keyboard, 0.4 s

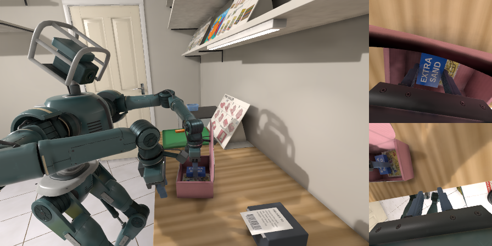R -81 358 481, 12 95 28, 5 27 -96, 35. L 29 459 737, -1 100 0, -7 0 -100, 54. Base. Camera 500, -1 30 95, 100 5 0

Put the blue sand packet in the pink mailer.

L> f9 z12
